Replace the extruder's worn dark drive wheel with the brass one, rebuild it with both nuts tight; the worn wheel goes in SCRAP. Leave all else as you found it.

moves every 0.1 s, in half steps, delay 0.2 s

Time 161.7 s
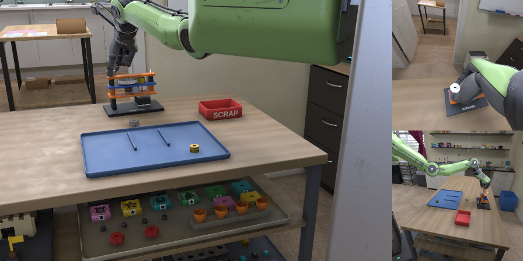C521 R434564544466594493510511599012t515527624i516563624m507544571r490540563e501527469

R488498497511414454500t501512497i501490497m500500497r500501497
R490500493519410458500i502489497m500500497
R490502490527410460500m500500497r500501497
R493502488534412462500i502488496m500500497r500501498
R498504487539418466500
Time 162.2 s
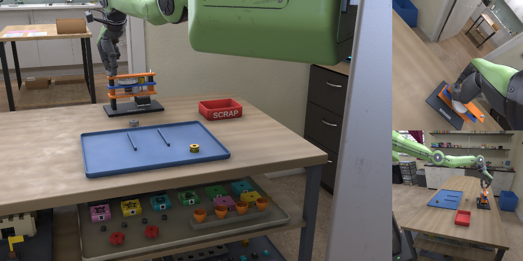C521 R433563544516599498441511580010t514529624i515564625m507544566r490541558e490509472

R499506486544426472500
R501506484546436478500t502509498m500501499r500501499
R504508485545446484500
R505506486536462488500t501505499i501494499
R504504492520480493500t500501500i500499500m500499501r500499501
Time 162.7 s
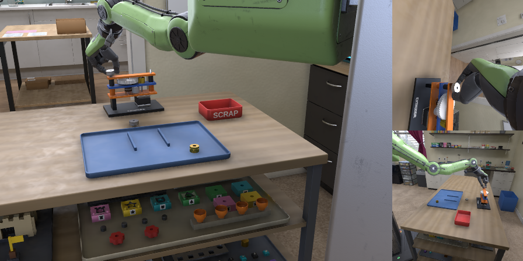C521 R433564544524579557404511525011t514529624i515564625m507544563r490543556e498530464

Rt500498500i500501500
R502502496t500497500i500502500
R502502496500500500500t500496500i500502500
R502500499
hold
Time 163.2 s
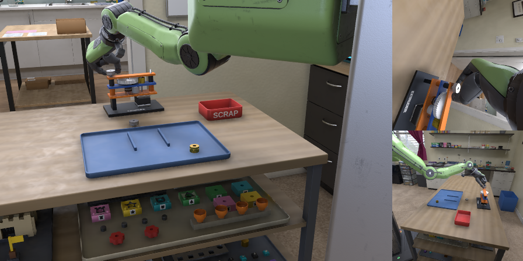C521 R433564543521572566402513517015t513526624i515568625m507544564r490542557e501534462

hold
R499496506476526508500t501500500
R498492511452552516500
R496490515445570524500
R500496513447580530500i501499499
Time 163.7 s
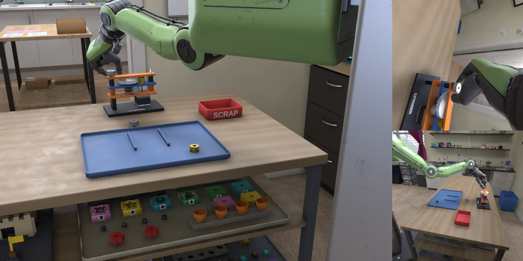C521 R434564543525581553405511528017t513525624i515569625m507544564r490542557e499532463

R504494512453588538500t500499500i500500499m500500503r500499502
R507496510461594542500t501498500i500502500m500500506r500499505
R508498507471598544500m500500506r500499505
R511500504479600548500t501503501i500499501m499500507r500499507
R511502502488596551500i500497501
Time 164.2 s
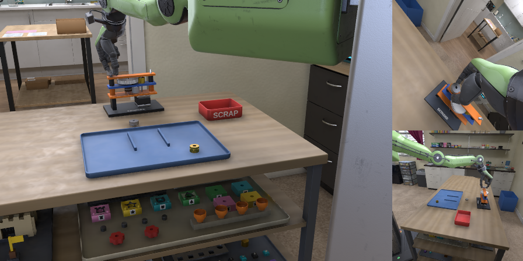C521 R434563544511599493450511586018t514523624i515570625m507543568r490541560e490510472

R512504496496588555500t500504500i500496500
R512504493504574559500t500505500i500494500
R512504493509558558500t500504499i500496499
R506502495507532540500t501508498i501492498m500500498r500501498
Rt502513496i502489496m500500497r500500497
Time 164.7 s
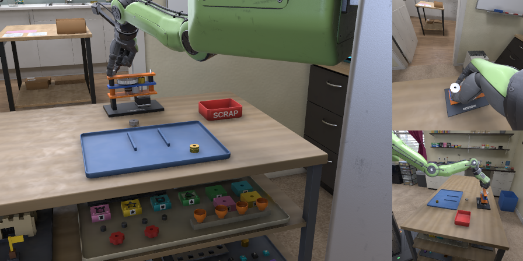C521 R435564544454589500522511597013t515527625i515566626m506543574r490540566e502528468

R492500503497488482500t501512497
R489498506492468459500t501512497m500500497r500500497
R488494507493450450500t502514496i501490497m500500497r500500497
R486494505496436448500m500500497
R485496504502424449500m500500497r500501497
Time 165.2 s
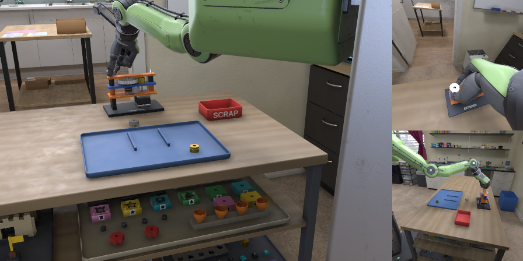C521 R435564544461592496516511598010t514528624i516563624m506543570r490540562e502529468

R486496501508414454500t500514496m500500497
R485498496516410455500
R483500490523406458500m500500497r500501498
R486500488530408460500
R487502482535414464500
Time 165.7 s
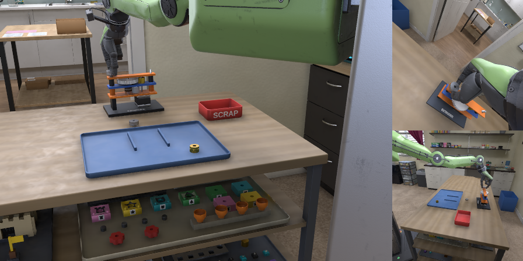C521 R435563545516599499442511581008t515531623i515563624m506543565r490542558e490511472

R489504478542420469500t501509498m500501499r500501498
R490506477547428472500
R492506476546438478500t501504499m500502499
R495508476542450483500i501492498m500501500
R496506481527470490500t500501499i500498499m500499500
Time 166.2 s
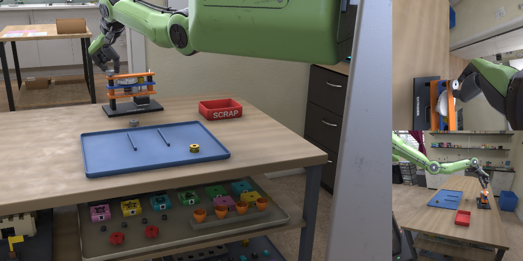C521 R434563545527584548407511534003t515536623i515563624m506544563r490543555e495525467

R496504488508490497500t500501500i500501500r500500501
R494502492485514504500t500499500i500502500
R495496494467536512500t500498500i500501500
R496494501455558524500t501497499i501501499
R497496510451574534500t501493500i501502499m500500505r500498504
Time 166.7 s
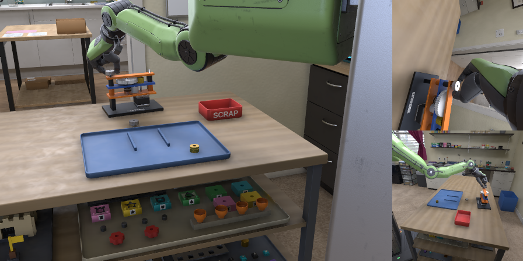C521 R434564543525581553405510530010t514531623i514569625m506544563r490543556e498530464

R502498516456582541500t501491501i501502500m500499507r500497506
R505498516465582544500t501499502i500498501m500500510r500498509
R506498508477572542500t500502501i499498501
R506498498486556535500i500496500
R504498495493532520500t500499500i500494500
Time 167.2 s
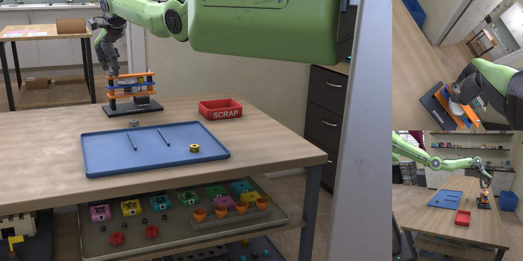C521 R434564545509600504446502584016t515526624i515570626m506543573r490540565e494519470

Rt500499500i500494500
Ri500495500m500500501
Rt500501500i500498500
Rt501506499i501494498m500500499r500500499
Rt501512497i502489496m500500497r500500497
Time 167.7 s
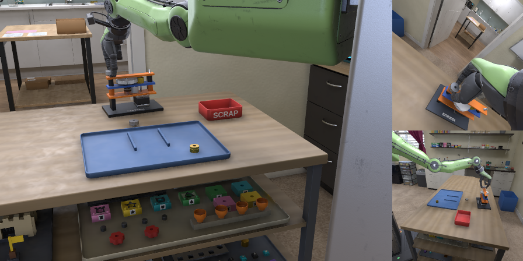C521 R434563544500600500458500591013t515526624i515564626m506543574r490540566e496521470

Rt501512497i502488496
R499496498t500508498i501491497m500500497r500500497
R499494498t501508498m500500497r500500497
R499494498501500502500i501490497m500500497
Rt501510498i502489497m500500497r500501497
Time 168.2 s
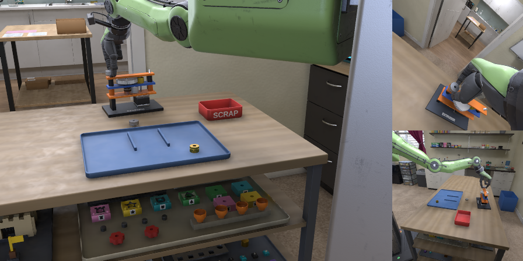C521 R434563544500600500458500591010t515529624i515563625m506543570r490540562e496521470

Rt501511497i502488496m500500497r500501497
Rt501512497i502487496m500500497
R499496498t501513496i502486496m500500497r500501497
Rm500500497
Rm500501498r500501498
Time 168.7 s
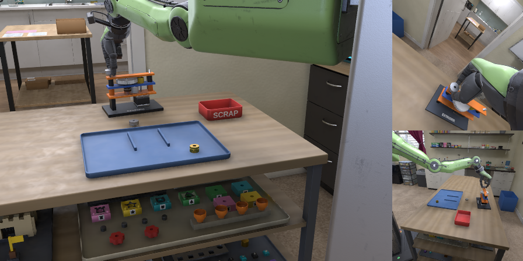C521 R434563544500600501458499591009t515529624i515562625m507544565r490542558e496522470

R500498500
R499488498
R502480499500502500500
R509476496500504500500
R520480490500506500500
